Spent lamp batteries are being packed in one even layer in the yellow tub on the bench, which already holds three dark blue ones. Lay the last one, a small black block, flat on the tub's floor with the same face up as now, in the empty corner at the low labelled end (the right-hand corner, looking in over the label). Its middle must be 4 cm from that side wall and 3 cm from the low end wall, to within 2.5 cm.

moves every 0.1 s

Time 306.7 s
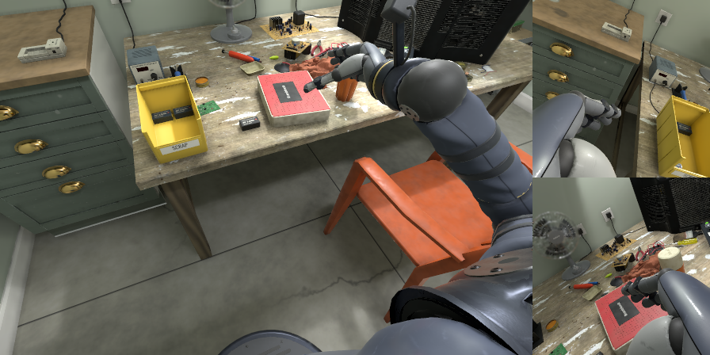C551 R528563366427549549552492585096t515488623i521606624m504606625r487607622l472604602e608593297 L390565321561556556571492430096t515512623i521394624m504394625r487393622l472396602e382602230

hold
R500503500 L500503500
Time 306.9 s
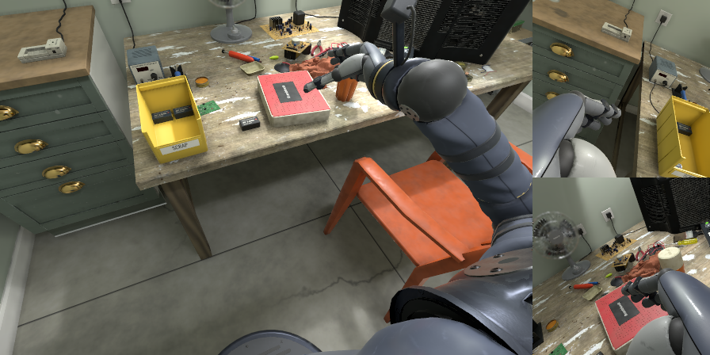C551 R528563367427549549552492585096t515488623i521606624m504606625r487607622l472604602e608593297 L390565321561556556571492430096t515512623i521394624m504394625r487393622l472396602e382602230

R500510500e500509500 L500510500e500509500
R500518500e500518500 L500518500e500518500
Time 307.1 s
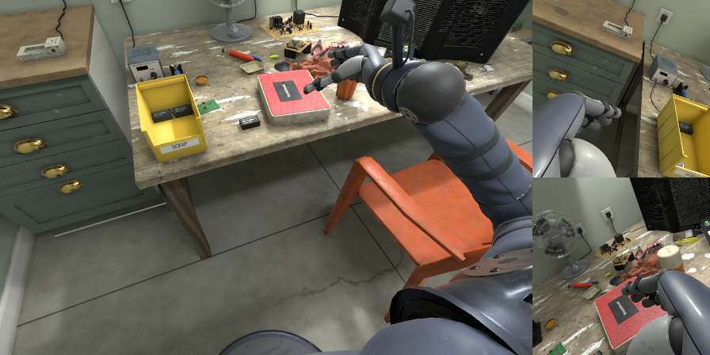C551 R528563367428549549552492585096t515488623i521606624m504606625r487607622l472604602e608592297 L390565321561557556571492430096t515512623i521394624m504394625r487393622l472396602e382601229

R500524500e500523499 L500524500e501523499
R500525500e500523497 L500525500e502524498
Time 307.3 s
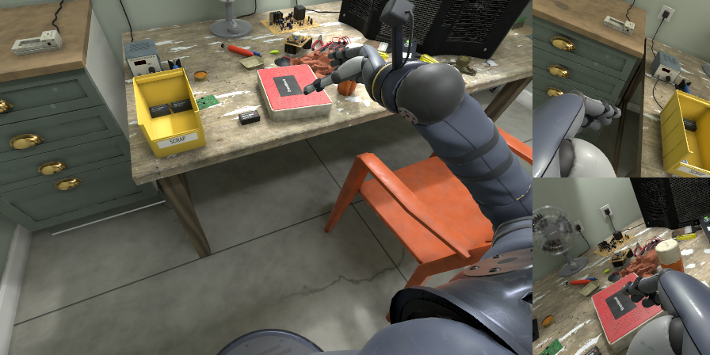C551 R528564366428549549552492585096t515488623i521606624m504606625r487607622l472604602e608592297 L390566320561557556571492430096t515512623i521394624m504394625r487393622l472396602e383601229

R500523500e500522498 L500522500e501522499
R500518500e500519501 L500518500e499519501
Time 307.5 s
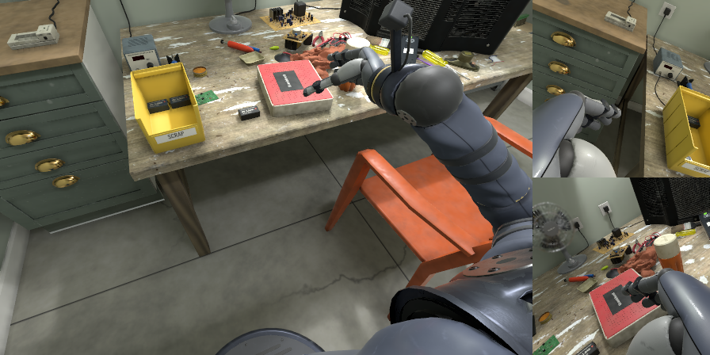C551 R528564367427549549552492585096t515488623i521606624m504606625r487607622l472604602e608593296 L390566321561556556571492430096t515512623i521394624m504394625r487393622l472396602e383602229

R500510500e499514505 L500511500e497514503
hold
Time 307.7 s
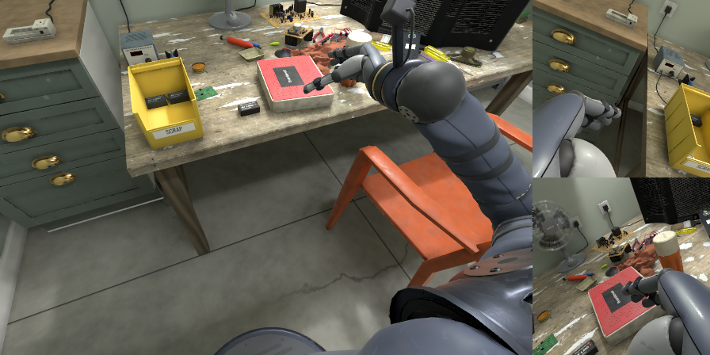C551 R528563366427548549552492585096t515488623i521606624m504606625r487607622l472604602e608592297 L390565321561556556571492430096t515512623i521394624m504394625r487393622l472396602e383602229

hold
hold
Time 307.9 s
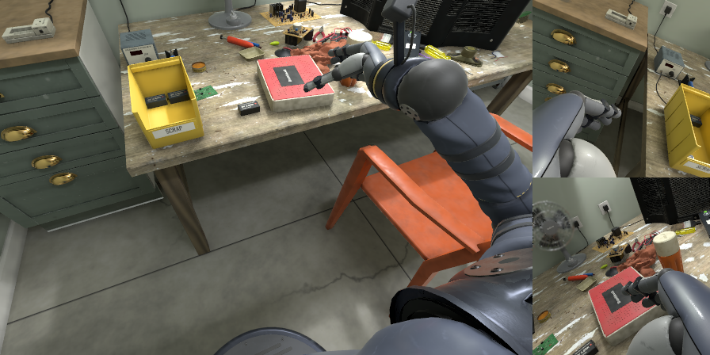C551 R528562367427548549552492585096t515488623i521606624m504606625r487607622l472604602e608593298 L390564321561556556571492430096t515512623i521394624m504394625r487393622l472396602e382602230

hold
R500501500
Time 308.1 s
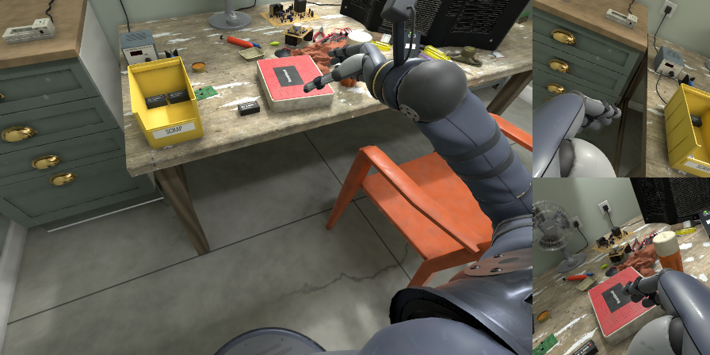C551 R528563367427549549552492585096t515488623i521606624m504606625r487607622l472604602e608593297 L390565321561556556571492430096t515512623i521394624m504394625r487393622l472396602e382602229

R495503504500498497500t500508501i500492501m500492500r500492500l500494503
R488507510501496491500t500512501i500488501m500488500r500488500l500491505
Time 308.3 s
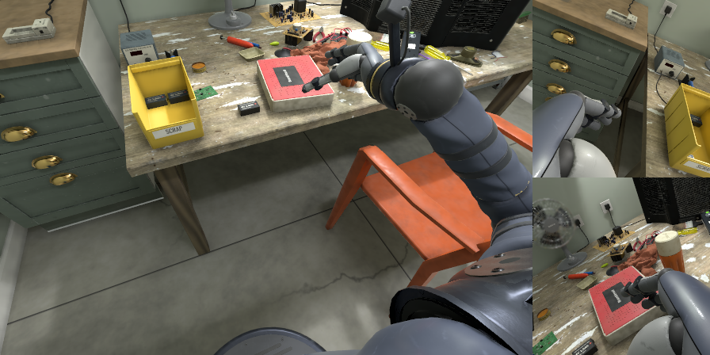C551 R527564368428551547550490586093t515493624i521600625m504602625r488602622l472601604e608592298 L390565321561556556571492430096t515512623i521394624m504394625r487393622l472396602e382602230

R482510515501494485500t500512501i500487501m500488500r500488500
R478512518501493483500t500502500i499500500m500499500r500494500l501495502
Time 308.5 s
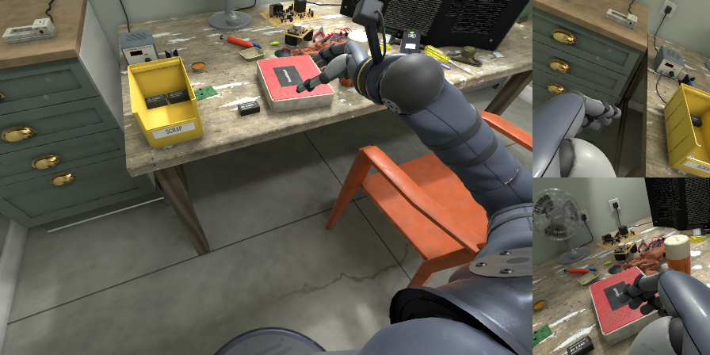C551 R523566371433559545544483588078t515500624i521592626m504594625r488594622l472596607e606590302 L390565320561557556571492430096t515512623i521394624m504394625r487393622l472396602e382602229

R478513519501492483500t500510501i500496500m500498500r500495500l501495502
R478514518501492483500t500504500i500498500m500496500r500497500l500499500
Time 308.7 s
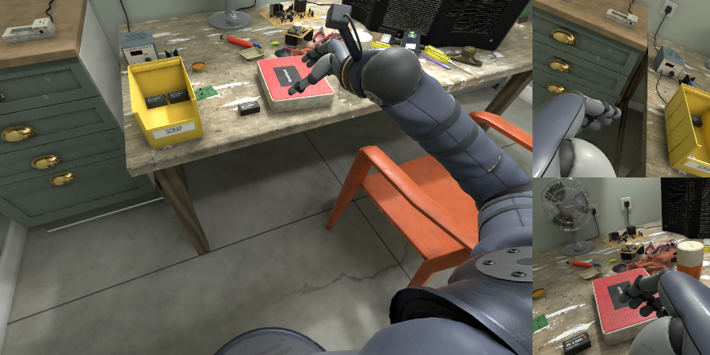C551 R518570375438567541536478591075t515504625i521592626m504595625r488592622l473593608e603588307 L390565321561557556571492430096t515512623i521394624m504394625r487393622l472396602e382602229

R478514518501492483500r500497500l500498501
R478513518501493483500t500500499m500499500
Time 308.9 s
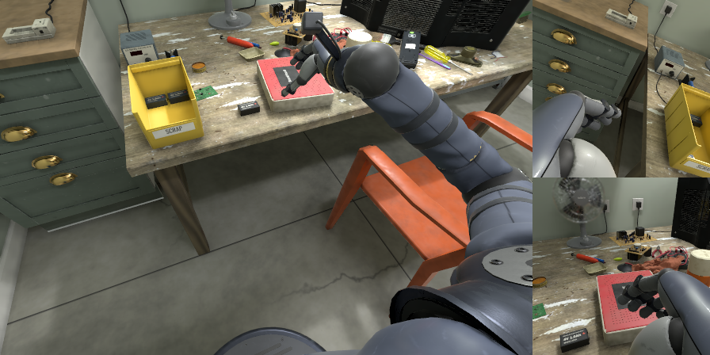C551 R514573379445574538527473592072t515504625i521591626m504591625r488590622l472593608e599588312 L390565321561557556571492430096t515512623i521394624m504394625r487393622l472396602e382602229

R478514518501493484500t500512500i500493500m500497500
R479514519502492484500t500499500i500498500m500498500e476500517
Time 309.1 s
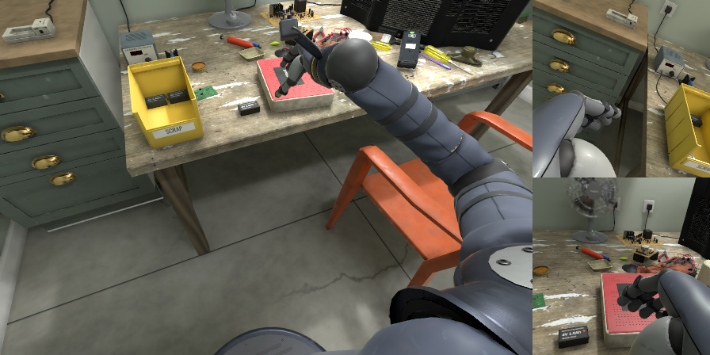C551 R509576383453580536519470593064t515510625i521587626m504590625r488590622l472592608e594587316 L390565321561557556571492430096t515512623i521394624m504394625r487393622l472396602e382602229

R479515519502492483500t500497500
R479515518501493483500
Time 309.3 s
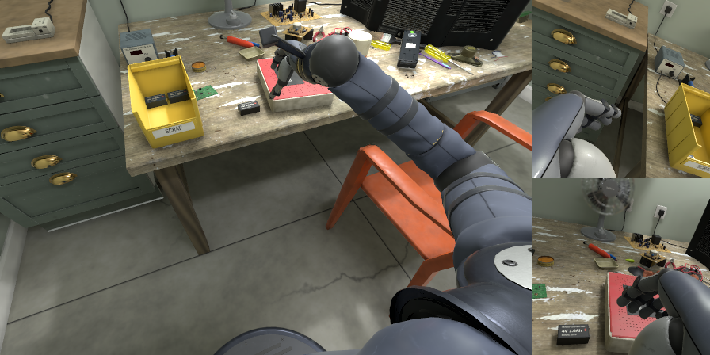C551 R505579387461586534509467594069t515506625i521589626m504589625r488590622l472592608e589587320 L390564320561557556571492430096t515512623i521394624m504394625r487393622l472396602e382602230

R479515518501493483500
R480515519501492484500
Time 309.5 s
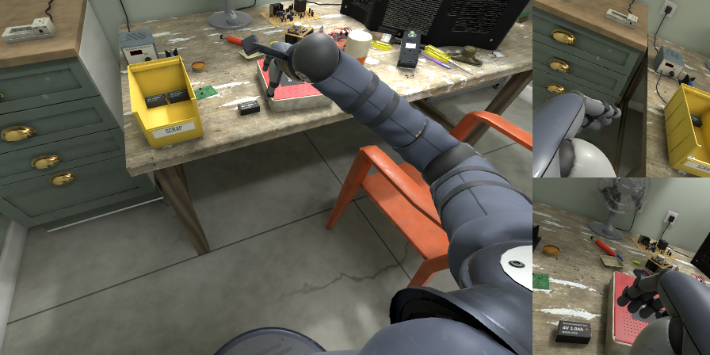C551 R501583391471590533500466594070t515505624i521589626m504589625r488590622l472592608e584585323 L390564321561557556571492430096t515512623i521394624m504394625r487393622l472396602e382602230

R480516519502492484500
R481517519502493483500
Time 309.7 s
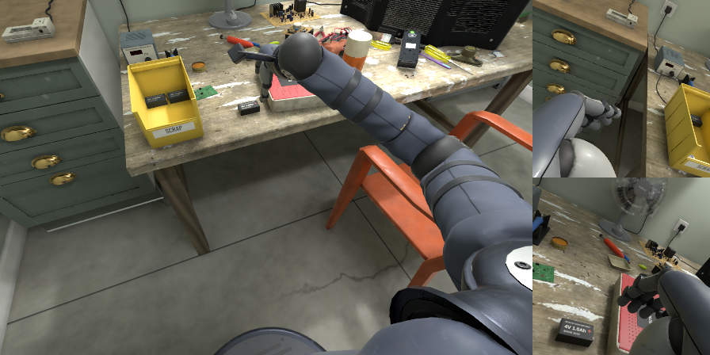C551 R497587395480593532490465593070t515505624i521589626m504589625r488590622l472592608e579584326 L390564320561557556571492430096t515512623i521394624m504394625r487393622l472396602e382602230

R480517519501493483500
R481517519501492483500
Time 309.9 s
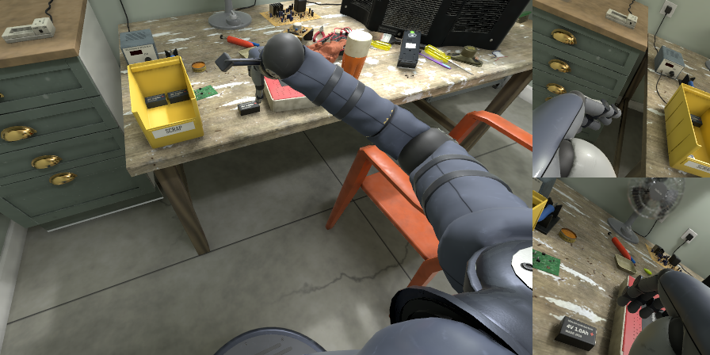C551 R493590399491594532480467592070t515505624i521589626m504589625r488590622l472592608e573582329 L390564320561557556571492430096t515512623i521394624m504394625r487393622l472396602e382602230

R482517518501492484500
R484516516502493486500e479489509
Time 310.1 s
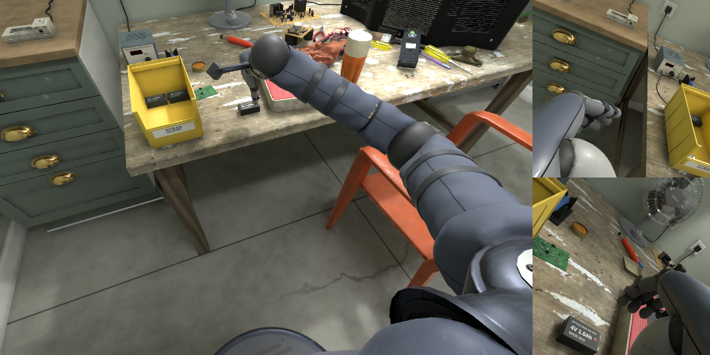C551 R490594403500595532471470591070t515505624i521589626m504589625r488590622l472592608e568580331 L390564320561557556571492430096t515512623i521394624m504394625r487393622l472396602e382602230

R488511512502496490500e486488507
R495505506501498495500
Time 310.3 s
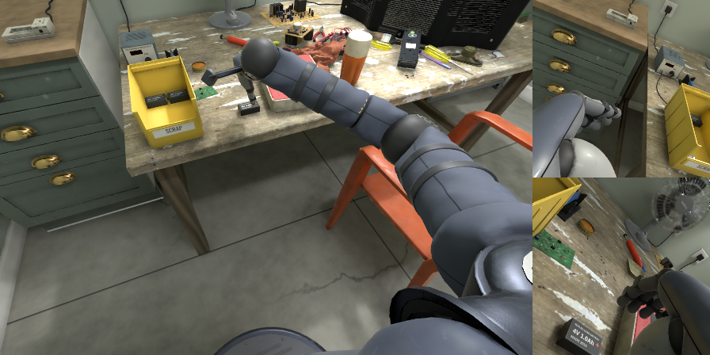C551 R488596406506594533467471590070t515505624i521589626m504589625r488590622l472592608e565578332 L390564320561557556571492430096t515512623i521394624m504394625r487393622l472396602e382602230

hold
hold
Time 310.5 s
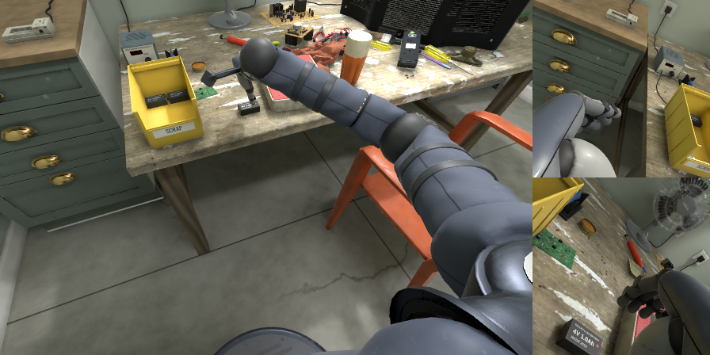C551 R488596406506594533466471589070t515505624i521589626m504589625r488590622l472592608e564577333 L390564321561557556571492430096t515512623i521394624m504394625r487393622l472396602e382602230

hold
R496507507495500499500e491492504
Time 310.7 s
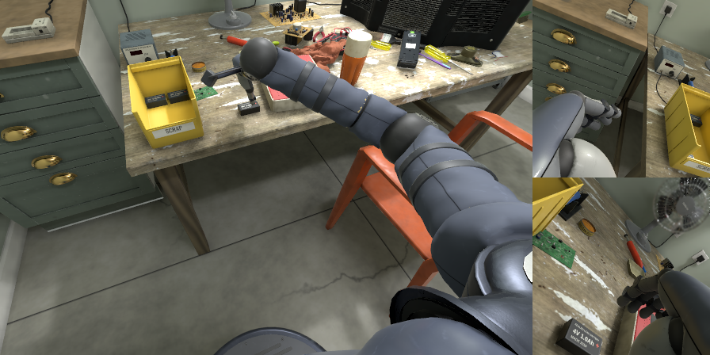C551 R488597406506594532466471590070t515505624i521589626m504589625r488590622l472592608e564577333 L390564321561557556571492430096t515512623i521394624m504394625r487393622l472396602e382602230

R492514514490500497500e481485507
R490518517488500495500e473485507
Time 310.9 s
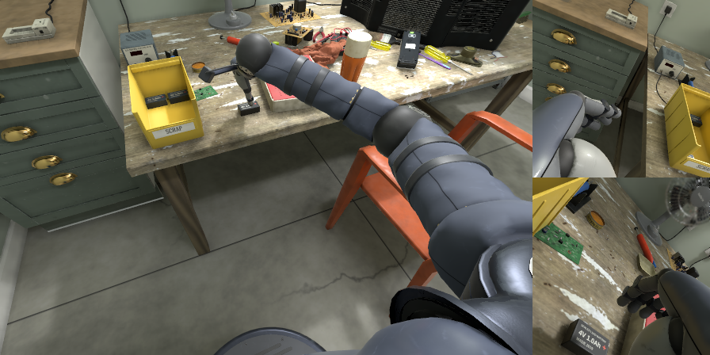C551 R486600409508596526466478591070t515505624i521589626m504589625r488590622l472592608e560574334 L390565321561557556571492430096t515512623i521394624m504394625r487393622l472396602e382602230

R489522516487500495500e468486506
R491522514487500495500e468485504
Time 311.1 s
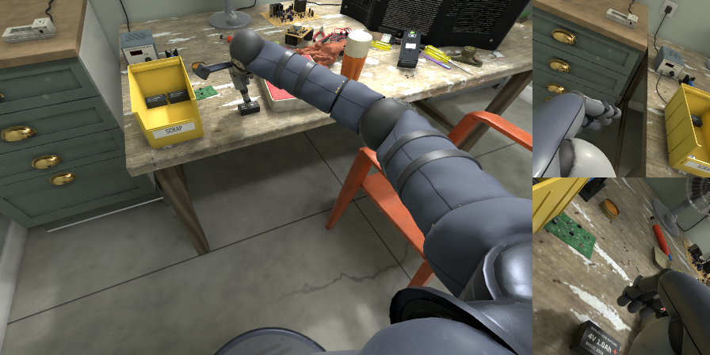C551 R484606412512598514465491593070t515505624i521589626m504589625r488590622l472592608e553571335 L390565320561557556571492430096t515512623i521394624m504394625r487393622l472396602e382602229

R494521511489500496500
R498519506494500498500
